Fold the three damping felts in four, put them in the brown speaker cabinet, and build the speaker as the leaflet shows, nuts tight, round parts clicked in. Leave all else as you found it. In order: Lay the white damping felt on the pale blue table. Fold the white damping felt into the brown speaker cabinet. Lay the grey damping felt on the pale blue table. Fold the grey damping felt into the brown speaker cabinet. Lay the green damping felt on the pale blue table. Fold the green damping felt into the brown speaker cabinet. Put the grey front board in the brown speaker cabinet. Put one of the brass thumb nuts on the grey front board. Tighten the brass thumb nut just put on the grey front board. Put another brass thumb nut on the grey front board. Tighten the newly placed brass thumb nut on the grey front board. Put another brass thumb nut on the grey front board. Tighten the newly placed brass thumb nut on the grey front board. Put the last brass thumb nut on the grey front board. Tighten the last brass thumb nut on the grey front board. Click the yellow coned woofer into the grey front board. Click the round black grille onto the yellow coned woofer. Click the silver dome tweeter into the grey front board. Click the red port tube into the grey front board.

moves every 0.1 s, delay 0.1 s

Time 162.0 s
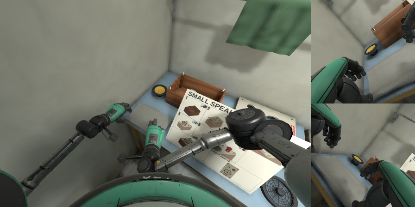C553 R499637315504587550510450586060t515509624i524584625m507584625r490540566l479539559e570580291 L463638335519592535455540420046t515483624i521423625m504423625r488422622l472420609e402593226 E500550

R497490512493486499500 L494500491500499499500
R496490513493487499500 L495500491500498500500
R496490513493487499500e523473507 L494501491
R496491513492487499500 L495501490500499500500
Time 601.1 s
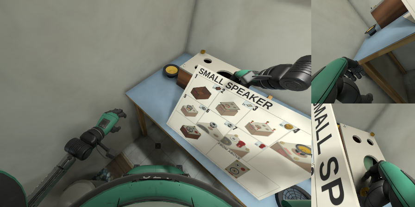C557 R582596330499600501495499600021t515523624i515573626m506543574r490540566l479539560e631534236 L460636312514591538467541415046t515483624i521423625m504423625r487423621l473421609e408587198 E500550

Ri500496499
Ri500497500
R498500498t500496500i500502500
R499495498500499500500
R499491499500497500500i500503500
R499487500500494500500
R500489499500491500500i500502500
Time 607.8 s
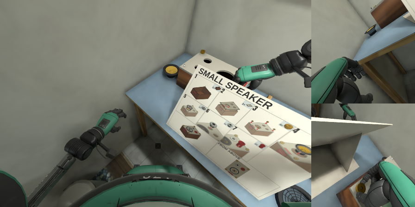C557 R585596329500600499405500532009t513529624i515561625m506545564r490541557l479540552e629537246 L460636312514591538467541415046t515483624i521423625m504423625r487423621l473421609e408587198 E500550

R499500499501506499500
R499500500500507500500
R499500500500507500500r500502499l500501499
R499500500500506500500
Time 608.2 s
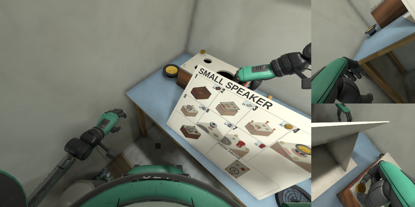C557 R585596329500600499408500540009t512530624i516561625m506545563r490542556l478541551e630536244 L460636312514591538467541415046t515483624i521423625m504423625r487423621l473421609e408587198 E500550

R499500500501506499500
R499500500501507499500t512539481
R499500500500507500500
R499500500500506500500
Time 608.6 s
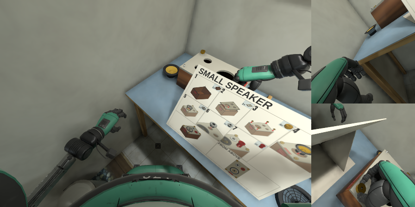C557 R585596329500600500412500548009t510530624i516561625m506545563r490543555l478542550e630535242 L460636312514591538467541415046t515483624i521423625m504423625r487423621l473421609e408587198 E500550

R499500500500506500500
R499500500500506499500
R499500500501505499500t515539480
R499500500501503500500
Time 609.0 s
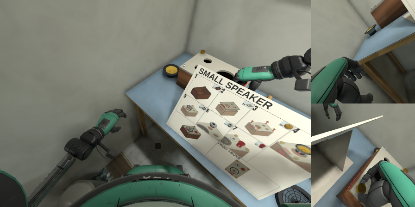C557 R585596329500600499416501554009t509530623i516561625m506545563r490543555l478542550e630535240 L460636312514591538467541415046t515483624i521423625m504423625r487423621l473421609e408587198 E500550

R499500500500503500500
hold
R499500500500503499500t517540480
hold
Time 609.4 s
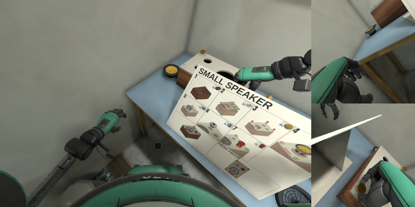C557 R585596329500600499417500556009t509530623i517561625m506545563r490543555l478542550e630535240 L460636312514591538467541415046t515483624i521423625m504423625r487423621l473421609e408587198 E500550

R499500500501503500500
R499500500500503500500
R499500500500503500500t517540480i507463480
R499500500500503500500
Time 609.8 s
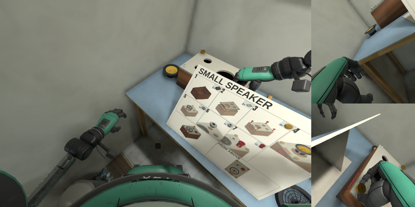C557 R585596329500600500419500559009t510529624i517561625m506545563r490543555l478542550e630534239 L460636312514591538467541415046t515483624i521423625m504423625r487423621l473421609e408587198 E500550

hold
R499500499500503499500t517540479
R499500500500503499500
R499500500500503500500
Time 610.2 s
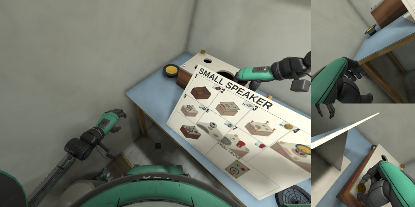C557 R585596329500600500420500561009t511529624i517561625m506545563r490543555l478542550e630534239 L460636312514591538467541415046t515483624i521423625m504423625r487423621l473421609e408587198 E500550

R498500499500500500500
Rt517541479i507464480
hold
hold
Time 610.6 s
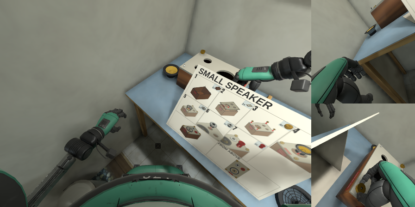C557 R585596329500600500420500560009t512529624i516561625m506545563r490543555l478542550e630534239 L460636312514591538467541415046t515483624i521423625m504423625r487423621l473421609e408587198 E500550

hold
Rt512526490i503477490
Rt502505499i500496499
R499500499t500499500i501501500
Rt501499500i501502500
Rt502499500i500502500
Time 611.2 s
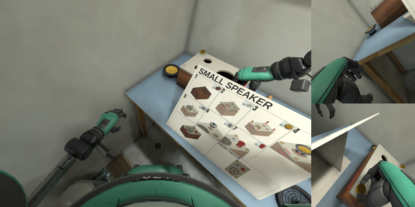C557 R585596329500600499420500561012t510527624i516562625m506545563r490543555l478542550e630534239 L460636312514591538467541415046t515483624i521423625m504423625r487423621l473421609e408587198 E500550

Rt502498500i500502500
Rt502494500i499507500m500499503r500498502l500499502
Rt503491500i500512500m500498507r500499504l500499503
Rt502494500i499508500m500498507r500498507l501498506
